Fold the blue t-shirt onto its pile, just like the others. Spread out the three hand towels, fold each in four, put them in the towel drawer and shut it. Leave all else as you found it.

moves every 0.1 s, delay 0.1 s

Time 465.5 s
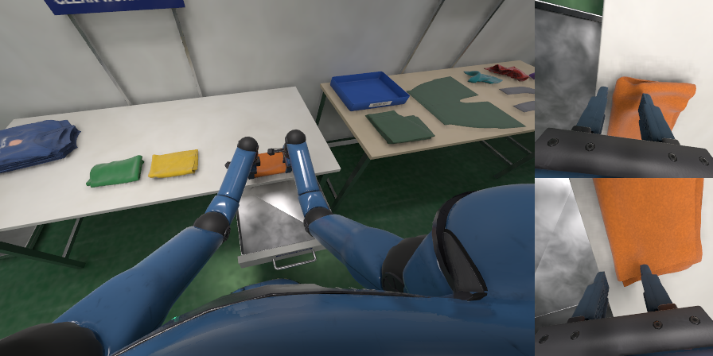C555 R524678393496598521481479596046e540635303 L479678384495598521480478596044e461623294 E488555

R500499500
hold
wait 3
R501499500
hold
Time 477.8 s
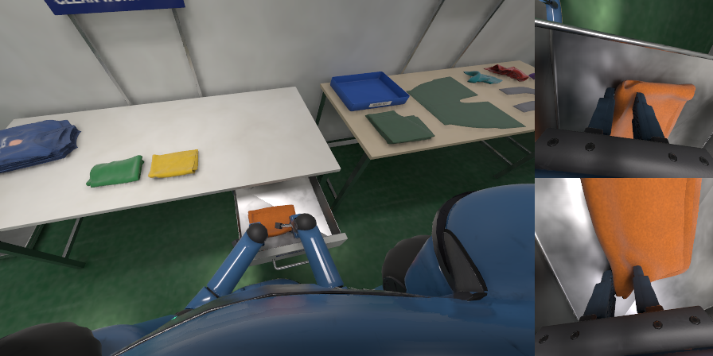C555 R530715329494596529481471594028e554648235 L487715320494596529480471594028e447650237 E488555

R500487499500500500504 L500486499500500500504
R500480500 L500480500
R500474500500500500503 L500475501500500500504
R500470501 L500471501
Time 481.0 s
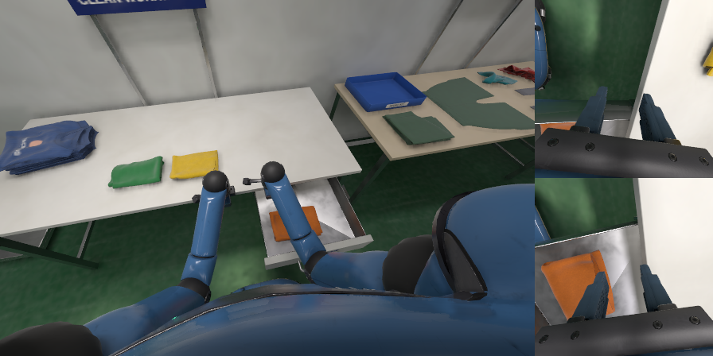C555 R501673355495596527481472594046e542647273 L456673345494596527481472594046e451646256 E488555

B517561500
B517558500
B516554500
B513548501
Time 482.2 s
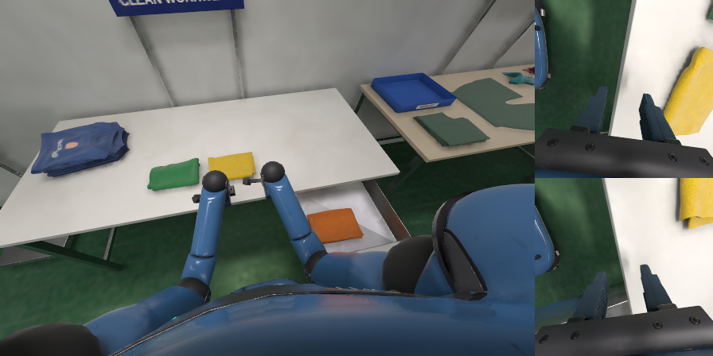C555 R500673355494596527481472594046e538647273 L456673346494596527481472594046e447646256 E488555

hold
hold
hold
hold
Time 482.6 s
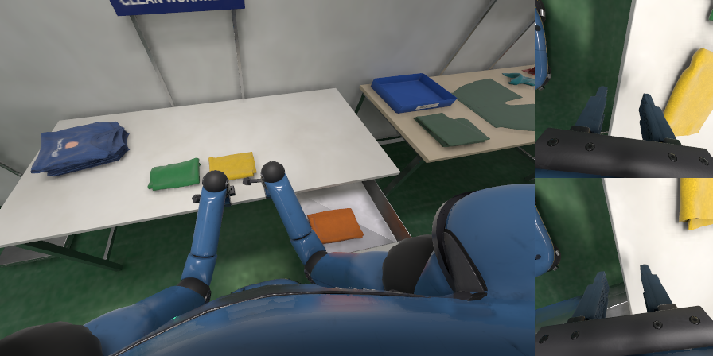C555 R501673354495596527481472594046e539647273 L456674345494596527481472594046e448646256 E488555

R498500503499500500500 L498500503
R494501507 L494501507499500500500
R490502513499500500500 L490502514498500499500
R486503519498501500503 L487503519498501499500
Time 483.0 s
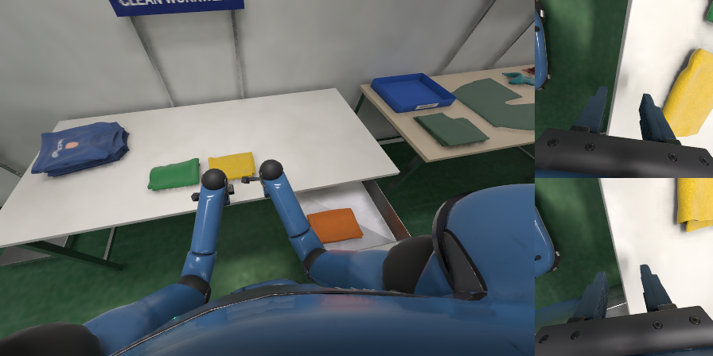C555 R499674357495596526481473594046e538647275 L454674348494596526481473594046e447646258 E488555

R482503524 L484503524
R480503526499500499500 L481504528499500500503
R479504528498500499500 L480504529498500500500
R478504529 L480504530
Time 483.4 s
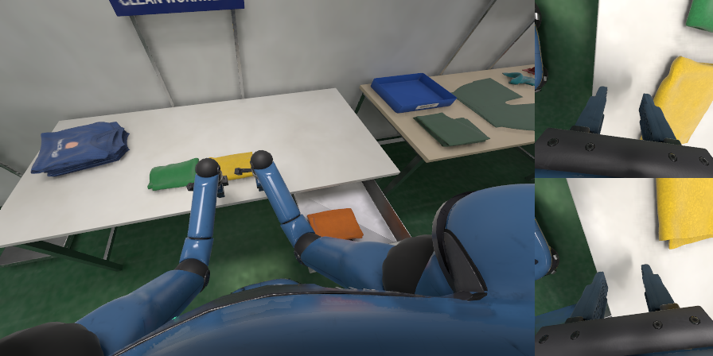C555 R491675368496597524481476595049e532642285 L447676359495597524481476595046e446643267 E488555

R479504528499500500500 L480504529499500500500
R480503527499500500500 L480503528499501500500
R482502524499501501500 L483502525499501500500
R484502520499501501503 L486502520499500500500
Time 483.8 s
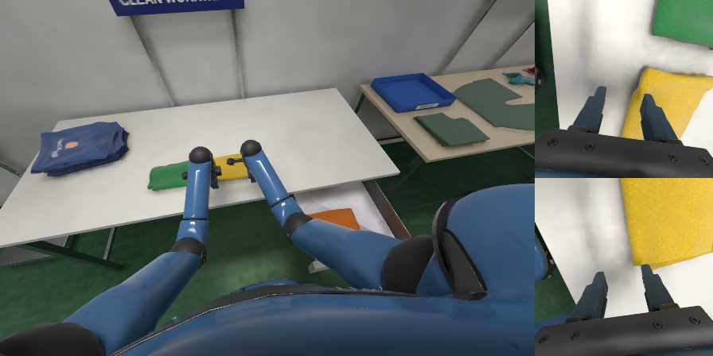C555 R483677379496598521481478596049e524634298 L439677371496598521482478596049e443636280 E488555

R489501514499500500500 L490501514499500499500
R493500508499500500500 L493500509
R497500504 L497500504500500500500
hold
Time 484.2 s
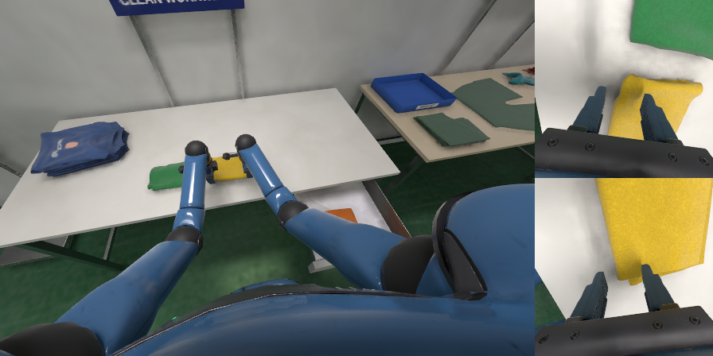C555 R478678386496598519482480596052e520628305 L434678378497598519482480596049e441631287 E488555

L501499500
hold
hold
hold
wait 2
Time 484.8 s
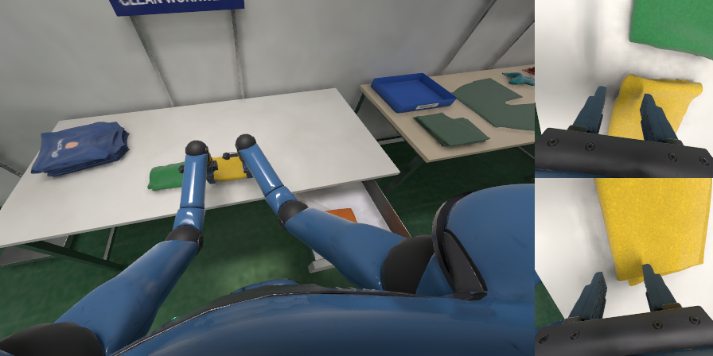C555 R478678386496598519482480596052e520628305 L434678378497598520482480596049e441631287 E488555

R499500500
hold
R499499500
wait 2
R500503500 L500502501500501500500
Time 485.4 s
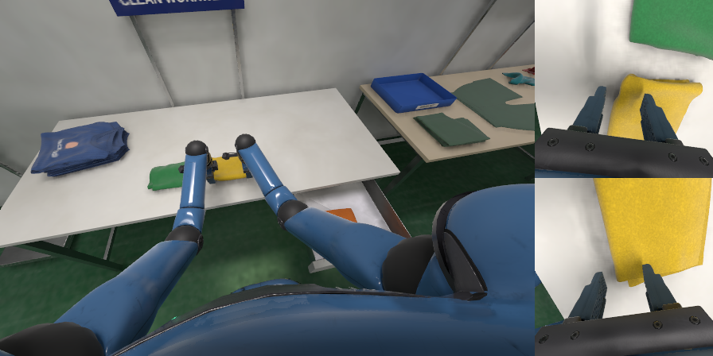C555 R477678386496598520482480596052e519627305 L434678378497598520482480596049e441631287 E488555

R500506501500501500500 L500506503
R500510503500502500500 L499510505500501500500
R500513504500502500500 L499513507500502500500
R500514504 L499514507500502500500
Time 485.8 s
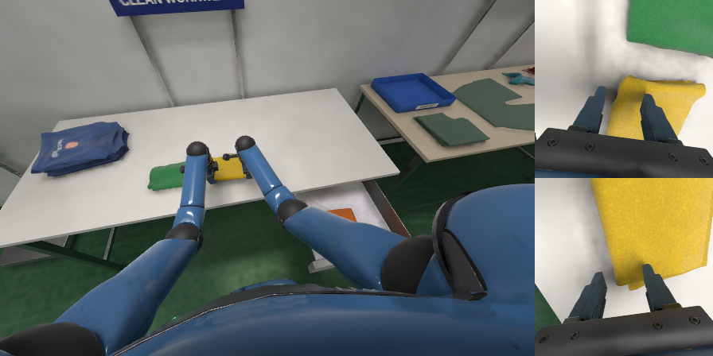C555 R477682387497598519484480597052e519627306 L434682380497598519484480597049e440630288 E488555

R500514504500501500500 L499513507
R500511503500502500500 L499510505500501500500
R500506502500502500493 L500507503500502500495
R500503501 L500503503
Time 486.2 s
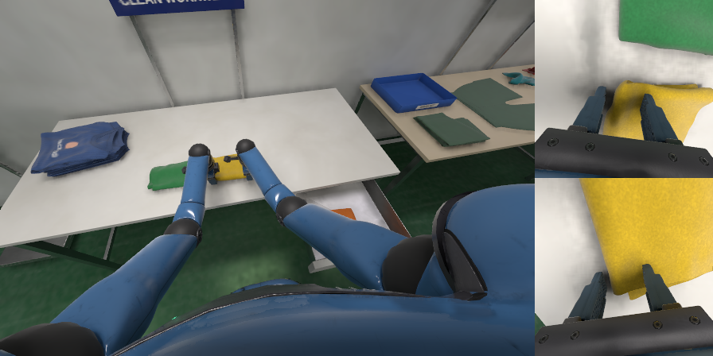C555 R477687389497598519486481597052e518625308 L434687382497598519486481597049e440628291 E488555

R500501502500500500487 L500501502500500500489
R500501502 L500501502
R500501502500500500485 L499501503500500500485
R500501502 L499501502
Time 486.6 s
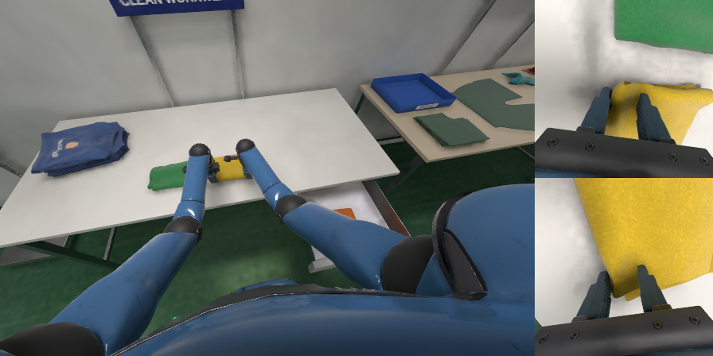C555 R477687390497598520487480597033e518624309 L434687384498598520487480597033e440627292 E488555

R500501502500500500494 L500501501500500500494
R499501502 L500501502
R499501502499500500493 L500502502499500500493
R500501503 L499501503
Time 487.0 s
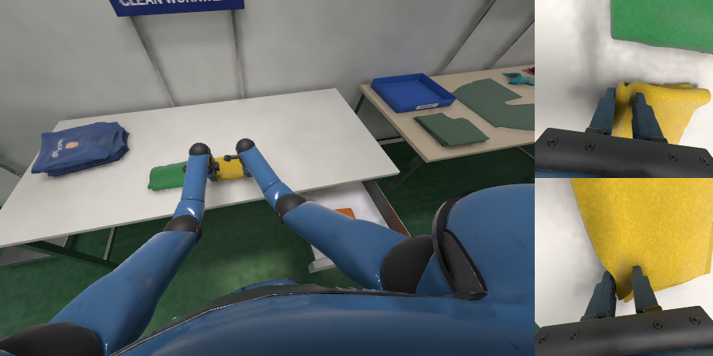C555 R477687391497598520487480597021e518624310 L434687385498598520487480597021e440626293 E488555

R500501503500500500493 L499502502500500500492
R500501503 L499502502
R500502502500500500493 L500502502500500500492
R500502503500500500493 L499502503500500500492
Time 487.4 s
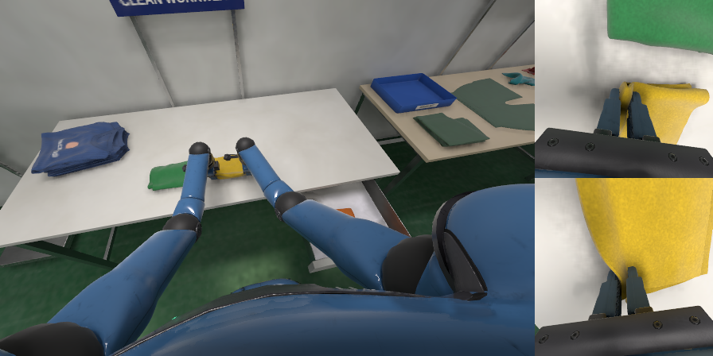C555 R477687392497598520487480597010e517623311 L433687386498598520487480597012e440625294 E488555

R500502503 L499503503499500500494
R500502503 L499503503499500500494
R500502503 L499503503500500500494
hold
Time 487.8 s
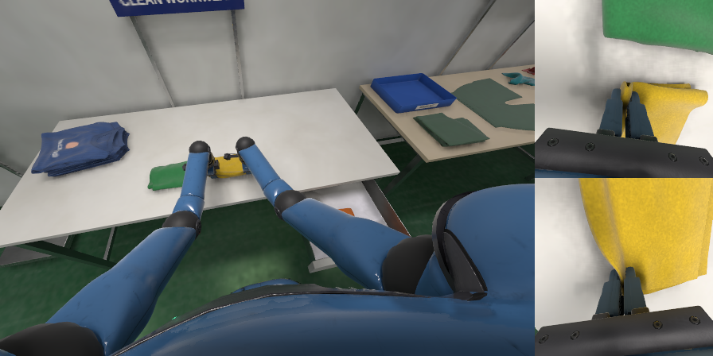C555 R476687393497598520487480597009e517622312 L433687387498598520487480597011e439624296 E488555

hold
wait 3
R501498500 L500499499
R502494499501499500500 L501494497501500501500
R503488497502499500500 L503489495502499501500
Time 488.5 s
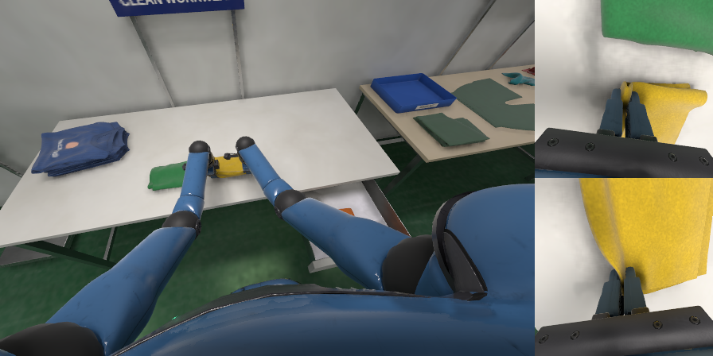C555 R477686393497598520487480597009e517622311 L433686387498598520487480597011e440624296 E488555

R504482495503499500500 L504483493502499500500
R504477493503499500500 L505477491503499500500
R505475491503499500500 L506475489504499501500
R506475491504499500500 L506475488504499501500
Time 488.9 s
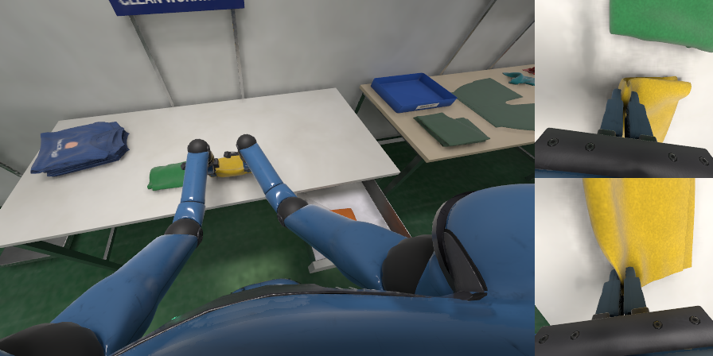C555 R478679390496597523485477596009e519626307 L435679384497597523485476596010e441629290 E488555

R507476491504499501500 L507476489503498501500
R508477490504499501500 L508477489503498501500
R509478489504499500500 L509478487504499501500
R510478487505498500500 L511478484505499501500
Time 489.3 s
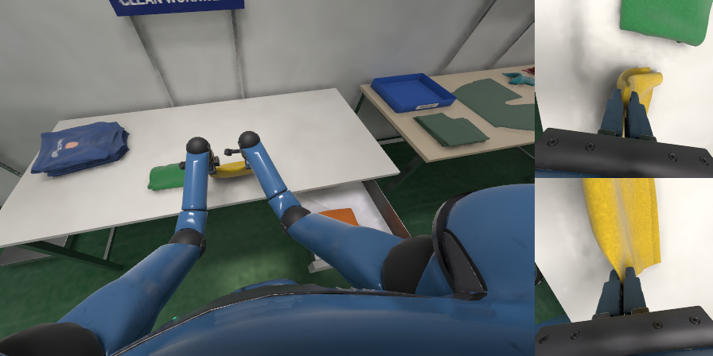C555 R481670387495596528484471594009e522632301 L438670379495596528484472594010e443633285 E488555

R512478485505498501500 L513478482505499501500
R515480482505499501500 L515480481505499501500
R516484481505499501500 L516484480505499501500
R518489479505499501500 L517488477505499501500
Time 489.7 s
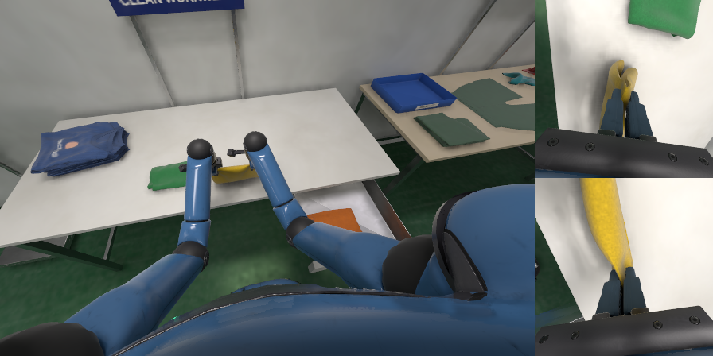C555 R487659379493593536482463591009e526637294 L444659371493593536483463591010e445638277 E488555

R519492476505500500500 L518492474505499501500
R521495471504500500500 L521496471504500501500
R523498467504500501500 L523498468504500501500
R525499464505500501500 L525498464505500501500
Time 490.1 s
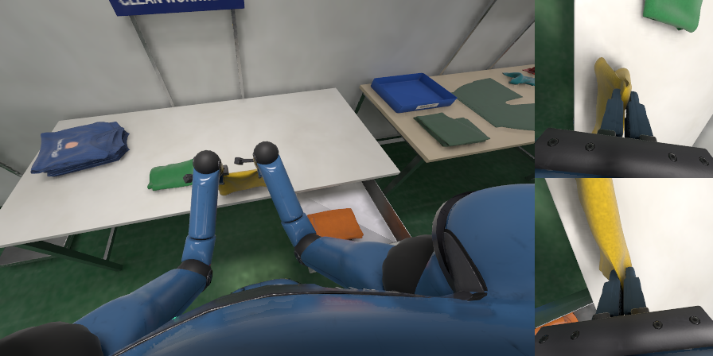C555 R495655368491590542482457588009e533643283 L452655359491590542482457588010e448643266 E488555

R526499461505500501500 L526499461505500501500
R526499461504500501500 L526499460505500501500
R526499462504500500500 L525499461504500500500
R523500465504501500500 L523500466503500500500
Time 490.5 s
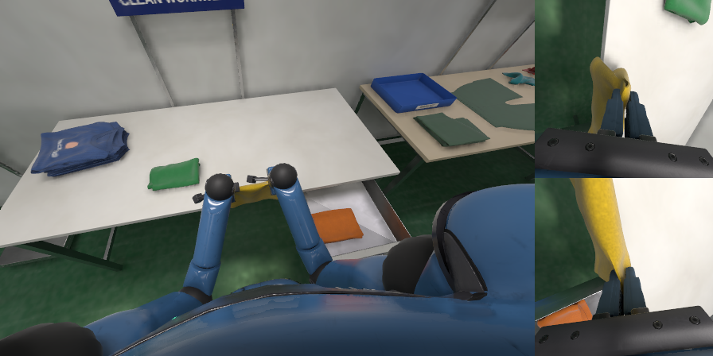C555 R504655353489587548483451585009e543649265 L462655345490587548483451585010e449648250 E488555

R520500470503501500500 L519500471503500501500
R515500478502500500500 L514500478
R509501486 L510500485501500500500
R504501494501500500500 L505501493501500500500
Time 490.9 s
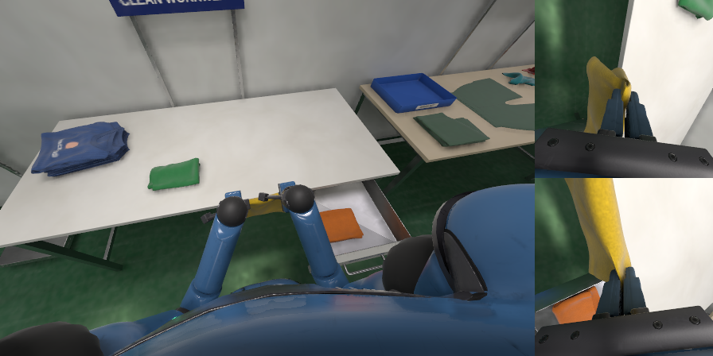C555 R514654339489584553483446583009e552650249 L471654330489584553483446583010e447649240 E488555

hold
R500500500
hold
hold
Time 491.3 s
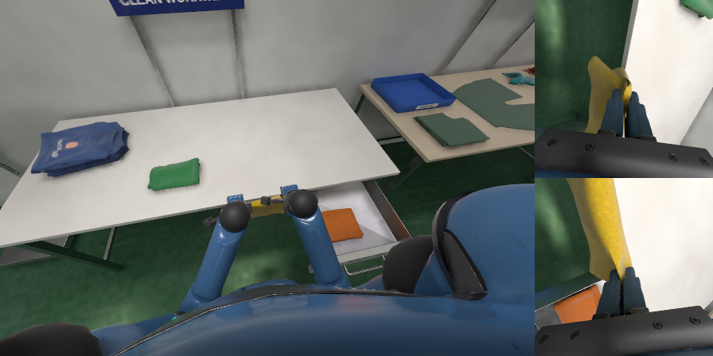C555 R516655336489584553483445582009e553649246 L473654327489584553483446582010e447650238 E488555

hold
B499497500
B498491500
B496484500
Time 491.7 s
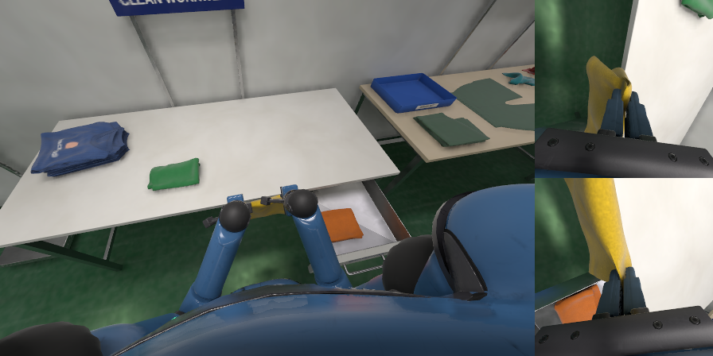C555 R516654336489584553483446582009e554649246 L473655327489584553483446582010e447650238 E488555

B494478500
B493473500
B492467500
B491462500
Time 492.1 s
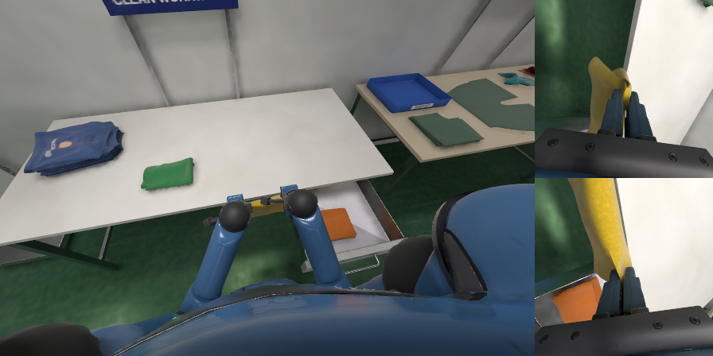C555 R516654336489584553483446582009e554649246 L473655327489584553483446582010e447650238 E488555

B490459500
L501499500 B489456500
B488453500
B487451500
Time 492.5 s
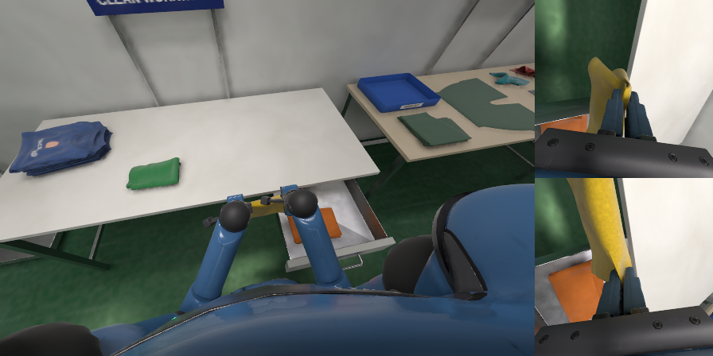C555 R516655336489584553483446582009e554649246 L473655327489584553483446582010e447649238 E488555

B487450500
B487449500
B488451500
B488452500
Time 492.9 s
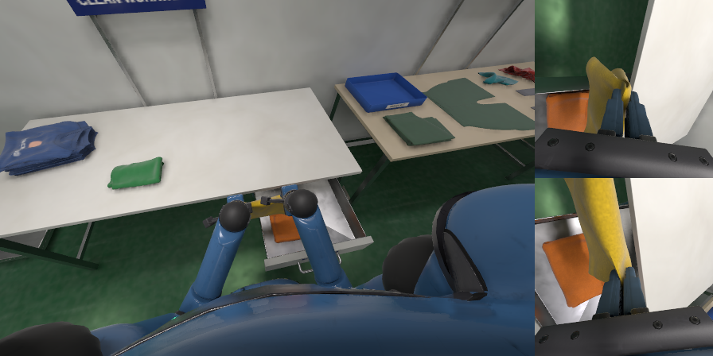C555 R516654336489584553483446582009e553649246 L473654327489584553483446582010e447650238 E488555

B489455499
B489458499
B490462500
B491466500
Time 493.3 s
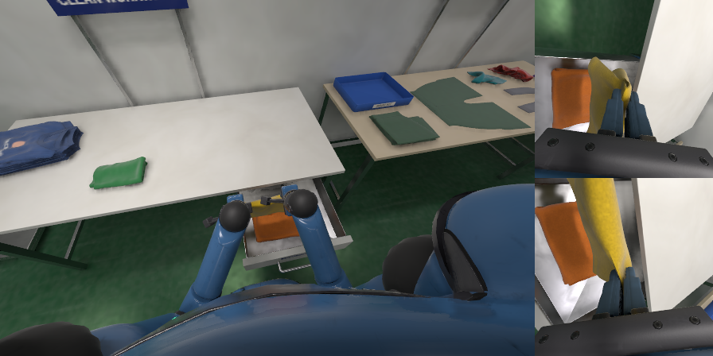C555 R516655336489584553483446582009e553649246 L473654327489584553483446582010e446650238 E488555

B493471500
B494477500
B496483500
B498489500
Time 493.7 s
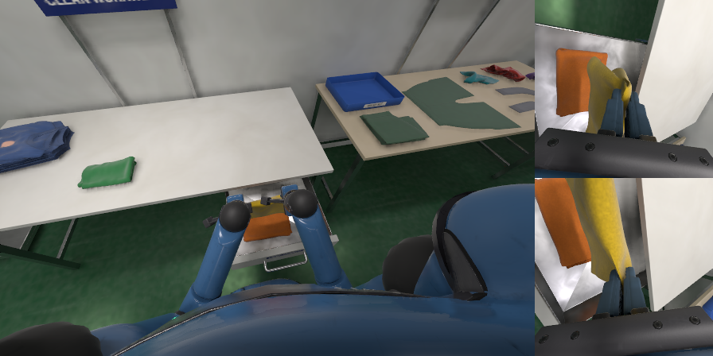C555 R515655336489584553483446582009e552649246 L473654327489584553483446582010e446650238 E488555

hold
hold
hold
hold
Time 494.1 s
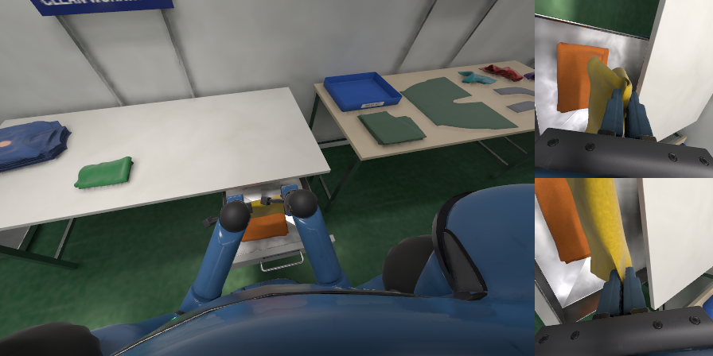C555 R516655336489584553483446582009e553649246 L473654327489584553483446582010e447650238 E488555

hold
hold
hold
hold
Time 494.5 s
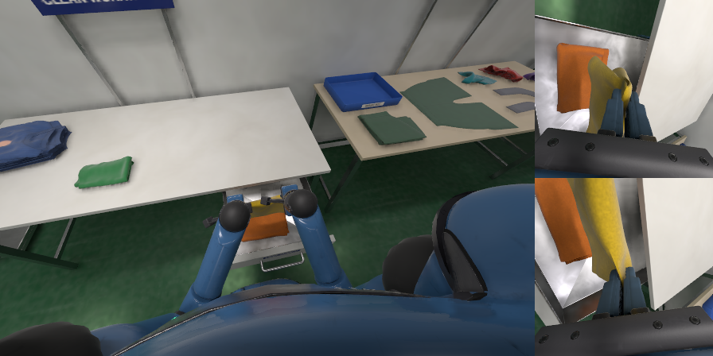C555 R516655336489584553483446582009e553649246 L473654327489584553483446582010e447650238 E488555

hold
hold
hold
hold
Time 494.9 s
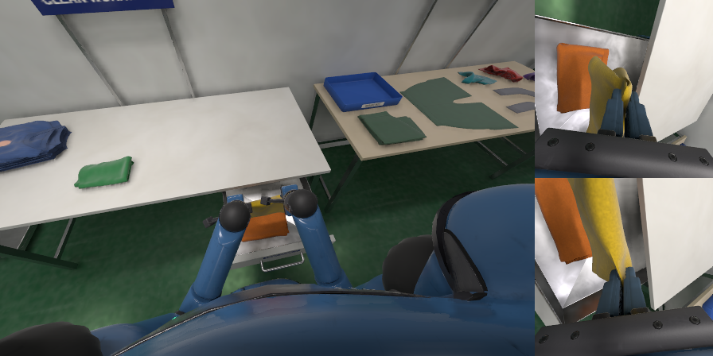C555 R516654336489584553483446582009e553649246 L473654327489584553483446582010e447650238 E488555

hold
hold
hold
R501503495499500500500 L501503495499500500500
